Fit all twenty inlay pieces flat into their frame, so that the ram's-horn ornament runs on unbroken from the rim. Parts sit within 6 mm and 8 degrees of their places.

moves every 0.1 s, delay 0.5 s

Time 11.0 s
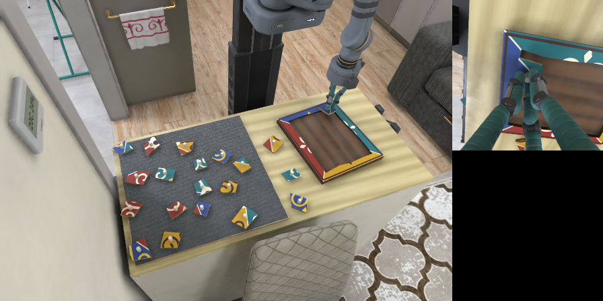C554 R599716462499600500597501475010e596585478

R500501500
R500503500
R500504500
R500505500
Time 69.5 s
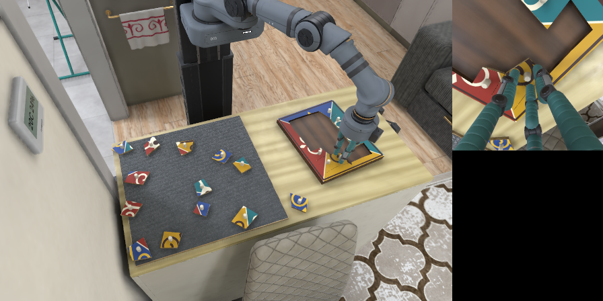C554 R599718406500600500597500526030e562626448

R454498455495466498500
R452502454494464498500
R452507454494464499500
R455509456493466500500
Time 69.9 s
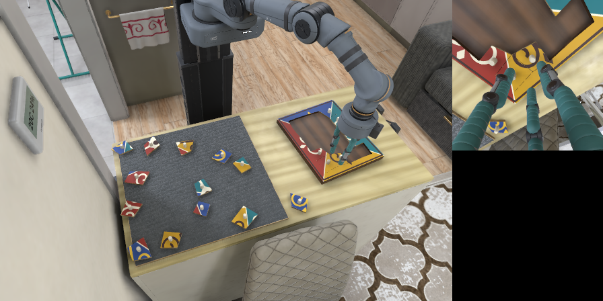C554 R591711398502600497589500545044e556617444

R461511462493471500500
R471511471495478500500
R482508482497486500500
R492504491498493500500
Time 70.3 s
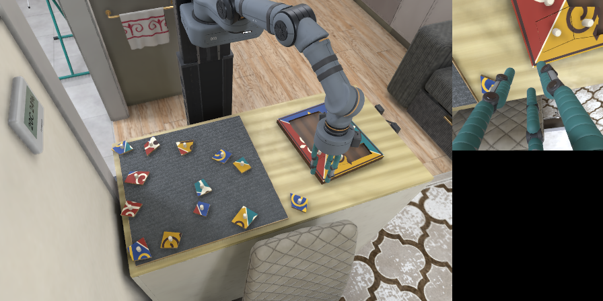C554 R571711379507599491555503583044e540616433

R498501496
hold
R500500500
hold
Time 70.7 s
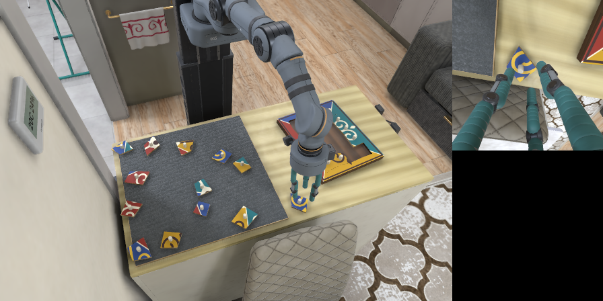C554 R558716366511599488524509596044e529623426

R500501500500500500492
R500504500
R500508500500499500483
R500513500
R500515500500500500486
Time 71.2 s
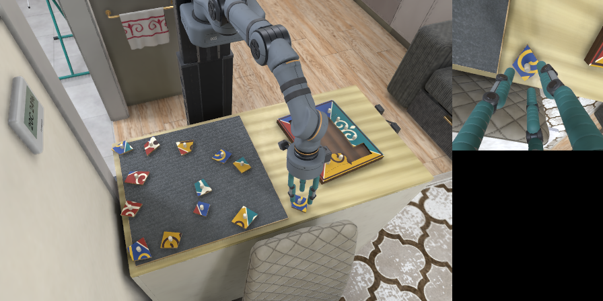C554 R557716365511598487522511597044e528623426

R500512500
R500508500
hold
hold
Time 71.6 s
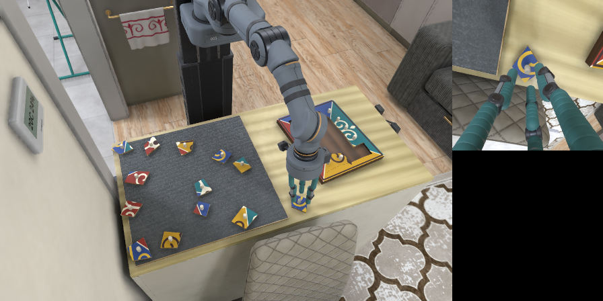C554 R557718365511598487521511597028e528626426

hold
R500500500500500500483
hold
hold
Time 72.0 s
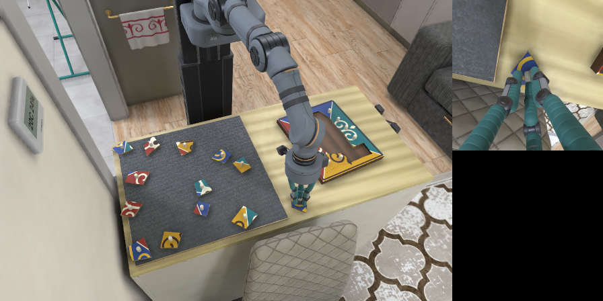C554 R557723365511598487522511597017e528629426

hold
hold
hold
hold
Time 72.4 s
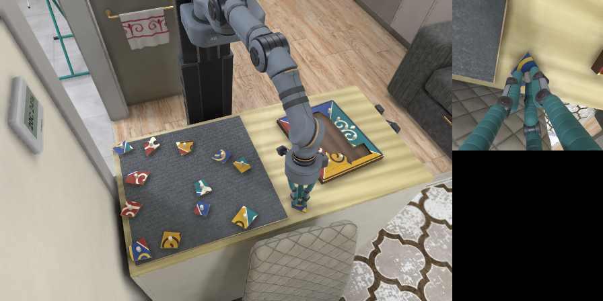C554 R557723365511598487522511597012e528629426

hold
R500498499
R500494500
R500485501
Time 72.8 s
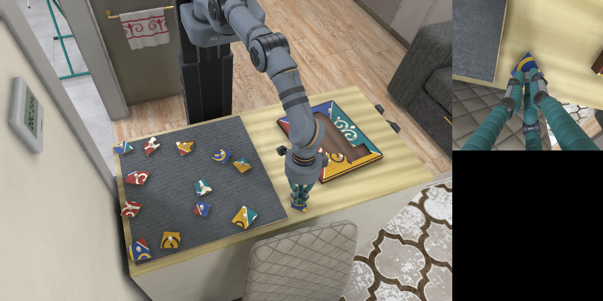C554 R557723365511598487522511597011e528629426

R501478503500502500500
R504475511501508500500
R507476521503515500500
R511480532504523500500
R515486542505530501500
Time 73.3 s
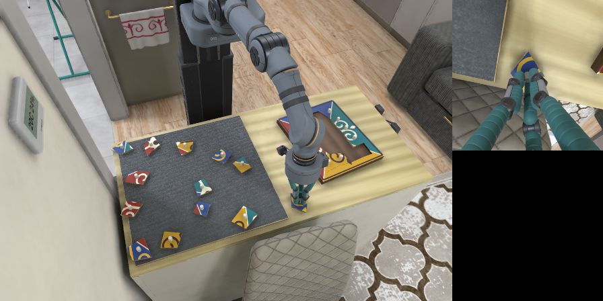C554 R557721365511598487522511597011e528626426

R518493549505535501500
R518498551505537501500
R518500551505538501500e527481529
R517500551504538501500e528485530
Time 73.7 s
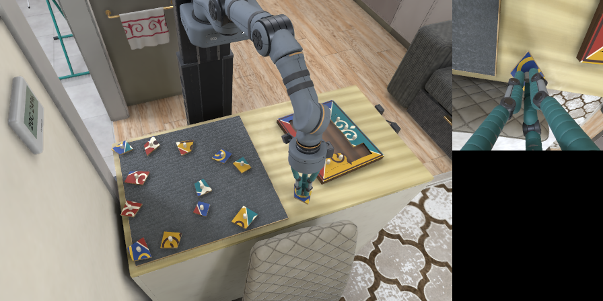C554 R559711371510599487537509592011e531611431

R518500552503538502500
R518500552503538502500
R518500551502538503500
R518501551501539503500
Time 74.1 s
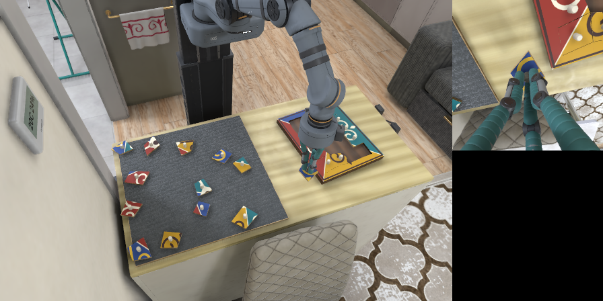C554 R566708391504599490578504563011e542599442

R518500551500538503500
R518501551500538503500
R518503551499538503500
R518506550499537503500
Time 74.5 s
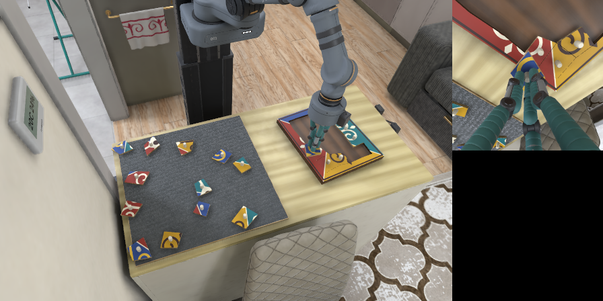C554 R574708413497600493599503512011e553594456

R516509544498533503500
R513512537499528503500
R508513525499519502500
R505512513499511501500
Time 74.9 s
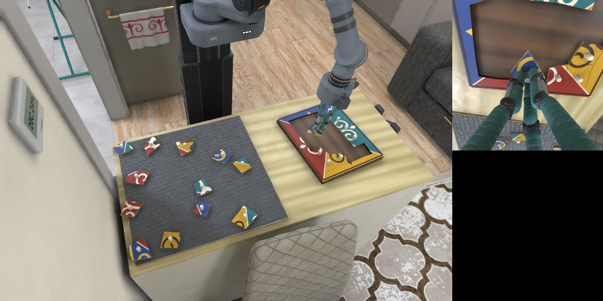C554 R582709435490599497590507457011e563592470

R502508505
R501504501
R500501500
hold
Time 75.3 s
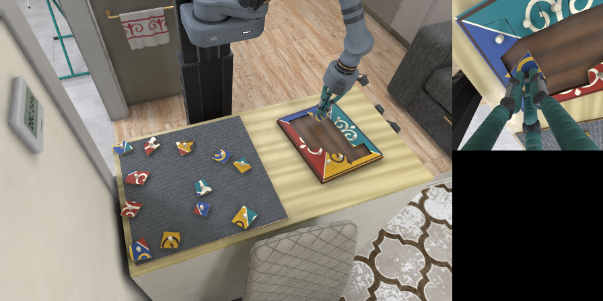C554 R588713453485599500562509422011e571595479

hold
R500501500
R500503501500500499500
R500505501
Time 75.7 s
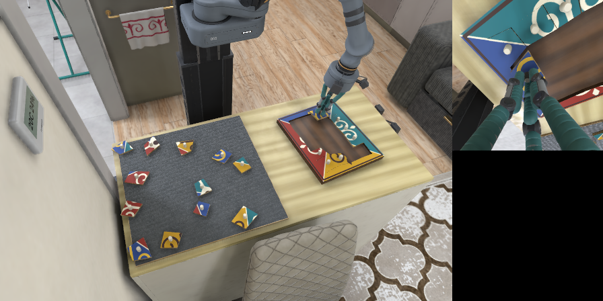C554 R589716455485599500557509418011e572597479

R500506501499500499500
R500506500
R500506500
R500506500
R500505501
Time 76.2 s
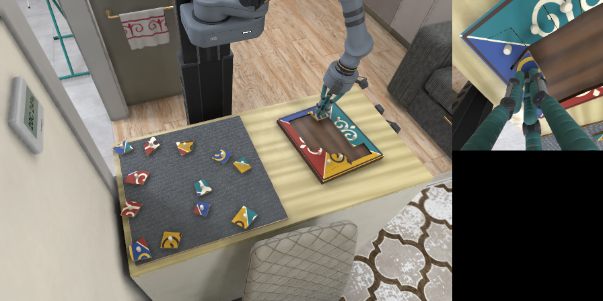C554 R589717456485599500557508418011e572597479

R500503501
hold
hold
R500501500500500500510
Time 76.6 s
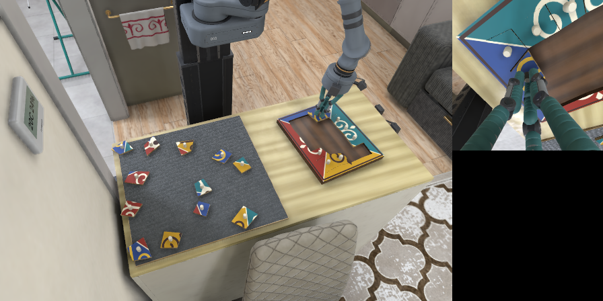C554 R589719456486599499557507418011e573599479

R500501500500500500507
hold
hold
R500499500500500500506
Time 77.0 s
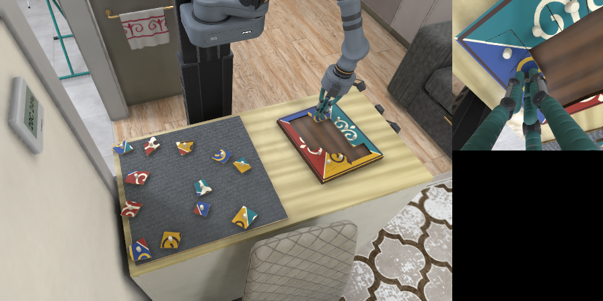C554 R589720456486599499557507418011e573599479

R500497500
R499492500500500500512
R498487500
R492483498500499500515
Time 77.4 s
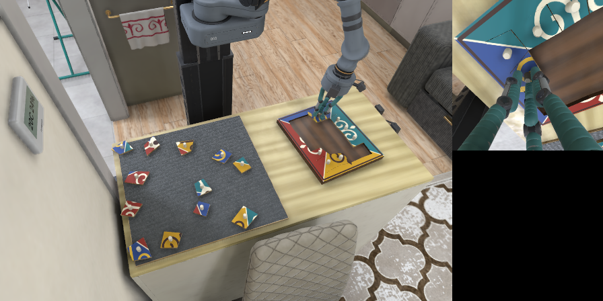C554 R589720456486599499557507418018e573599479

R481482496501498500500
R466484493501497499500
R451488490501495499500
R442493488501493499500
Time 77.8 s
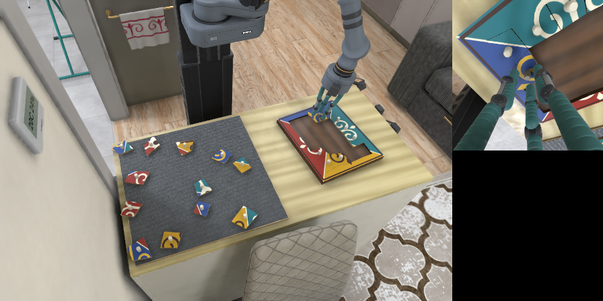C554 R589717456486599499557507418030e572597479

R436497487501493499500
R434500487501493500500
R434500487501492500500
R434500487501492500500
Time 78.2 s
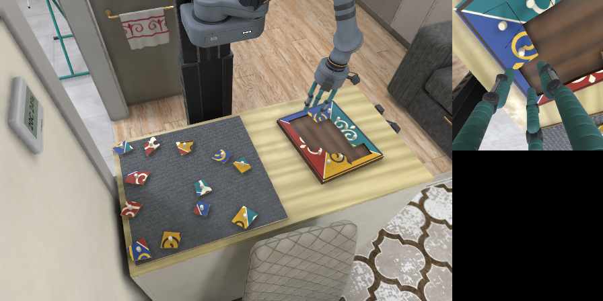C554 R575711453488599499561507421044e562588477

R433500487501492499500
R434500487501493499500
R434500487501493500500
R434500487501493500500
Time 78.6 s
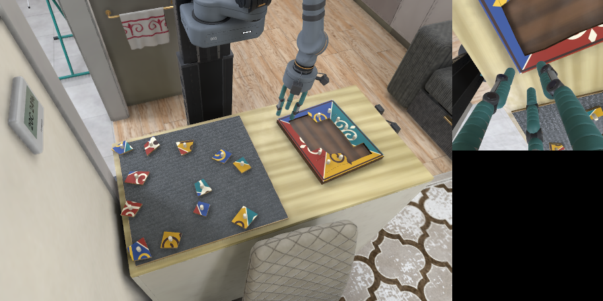C554 R547710448490599499570506429044e545582468

R435499487501492500500
R434499486501492500500
R433500486501493499500
R434500486501493499500
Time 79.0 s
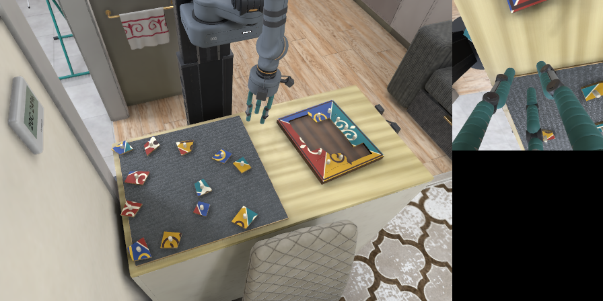C554 R519710442492600499578506437044e523579458

R433499486500493499500
R433499487500493499500
R432499487500493499500
R432499487500492499500
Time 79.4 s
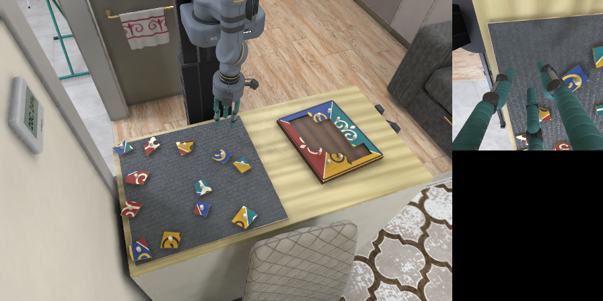C554 R491710437494600500584505447044e498579449

R433499487500492499500
R435501487500492499500
R435503487500492499500
R433505487500492499500
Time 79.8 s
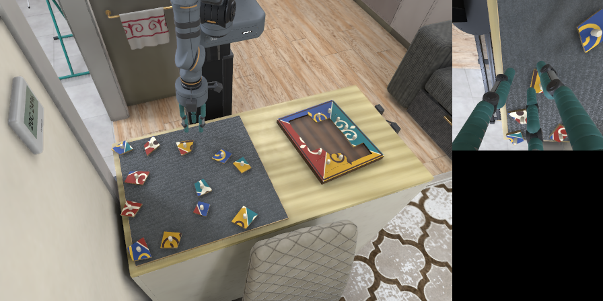C554 R462710431496600500590504456044e470579444

R435507487499492499500
R443508489499493499500
R453507491499494500500
R468505493499496500500
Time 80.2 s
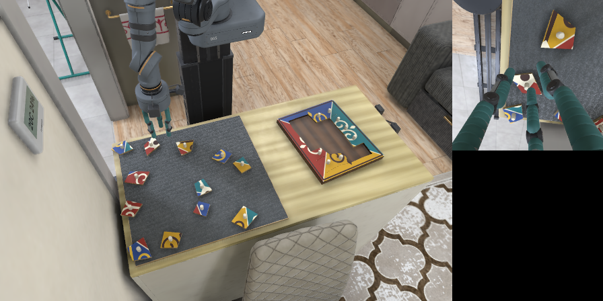C554 R434711425498600501594502467044e447583446

R482503496500497501500
R492502498
hold
hold
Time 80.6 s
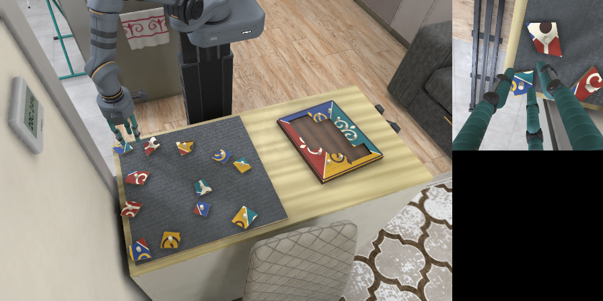C554 R409714420500600501597500476044e430592447

hold
R500504500499500500492
R500508500499500500482
R500513500
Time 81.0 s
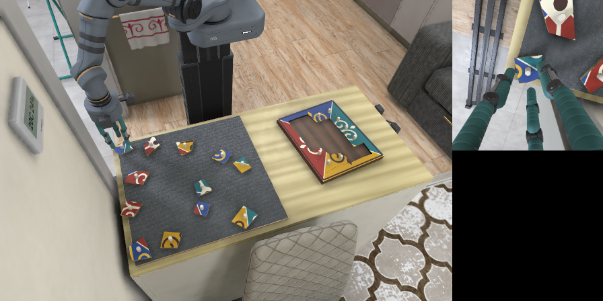C554 R404715419500600501598500479044e427595447

R500515500500500500479
R500512500
R500508500
hold
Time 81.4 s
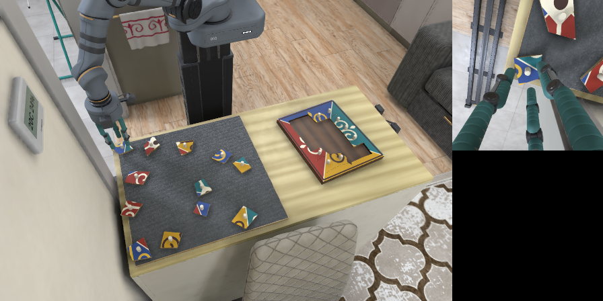C554 R404716419500600500598500479038e426595447

R500501500
hold
R500500500500500500483
hold
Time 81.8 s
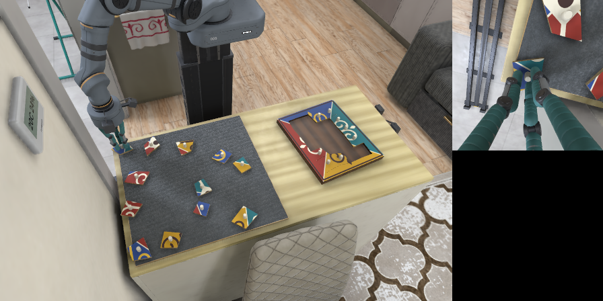C554 R404721419500600500598500479017e425599445

hold
hold
hold
hold
hold
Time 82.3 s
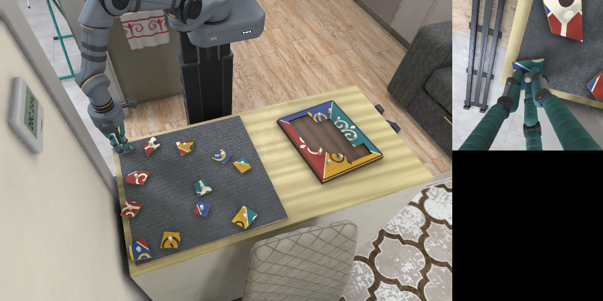C554 R404722419500600500598500479011e425599445

hold
R500498500
R500494500
R501487500
R504481500
R514477502500501500500
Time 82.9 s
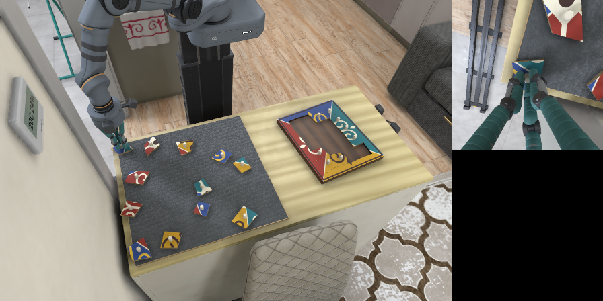C554 R404722419500600500598500479010e425599445

R527477504
R543482505501502500500
R555488507501503499500
R563494508501503499500
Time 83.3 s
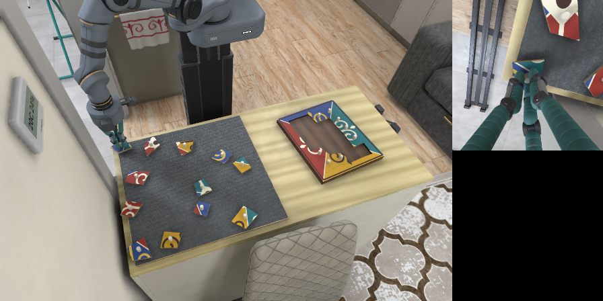C554 R405717419500600499598500479010e427595447

R566498509500503499500
R567500510500503500500
R567500510501503500500
R567500509501503499500
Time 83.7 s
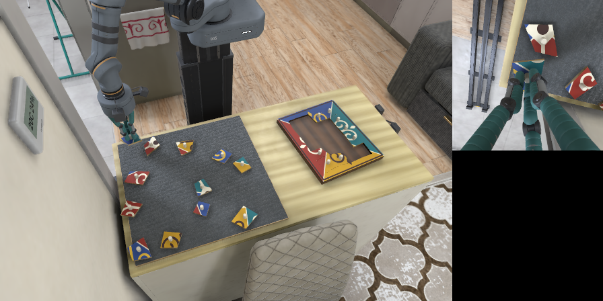C554 R422709421499600499597500476010e439585448

R567500509501504499500
R567500509500504499500
R568500509500503499500
R567500509500503499500
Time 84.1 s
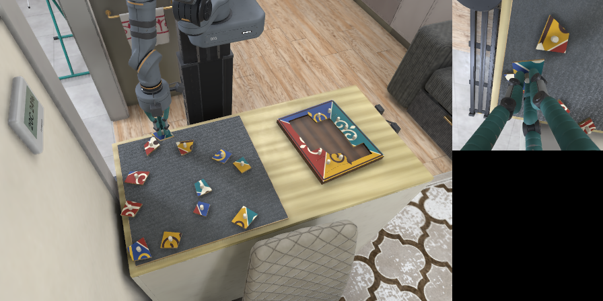C554 R450708426499600499596501472010e459579446

R566500509500503500500
R566500509500503500500
R568500509500504500500
R568500509500504499500
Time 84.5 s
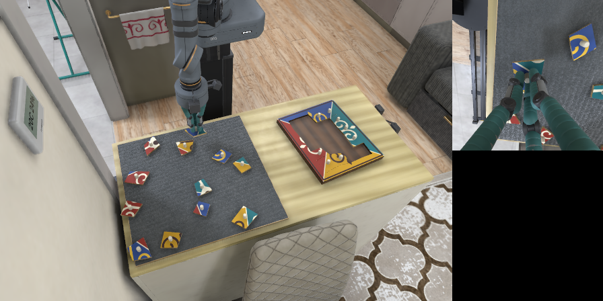C554 R479708429500600499594500467010e481577444

R567500510500503499500
R567500510500503499500
R568500509500503500500
R567500509500503500500
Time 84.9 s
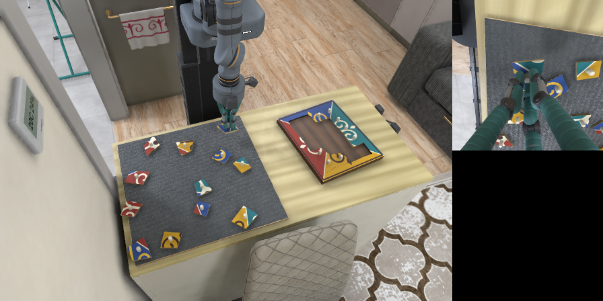C554 R508708433499600499593500462010e506577447

R567500509500503499500
R567500509500503499500
R567501509500503499500
R567504509500503499500
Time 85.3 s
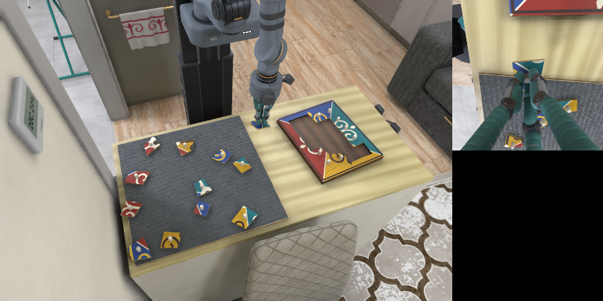C554 R537708438499600500591500458010e529578454

R565507509500503499500
R558511508500503499500
R548514506499502498500
R533515504499502498500
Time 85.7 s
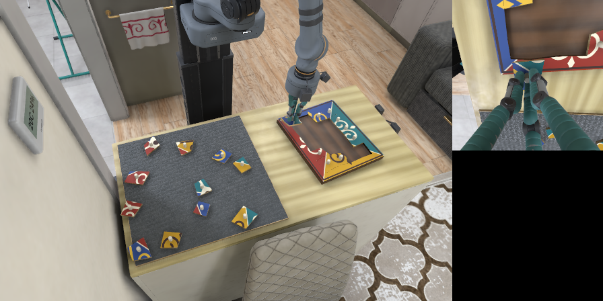C554 R566708442499600500589501454010e548583462

R518513501
R506509499
R501505499
hold
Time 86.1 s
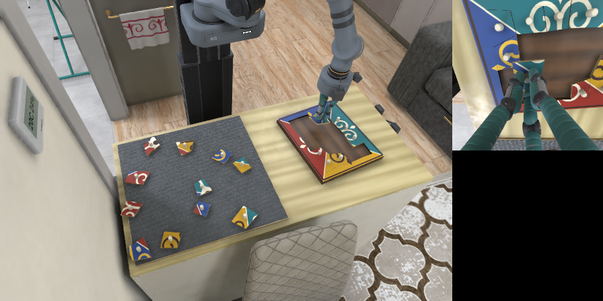C554 R591713445499600500587501450010e563592467

hold
hold
R499501500
R499502500500499500500
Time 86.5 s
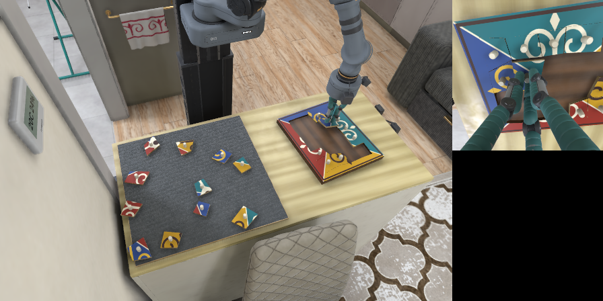C554 R596717446500600500586500449010e567597468

R499504501
R500505501
R500506500
R500506500
R500505500
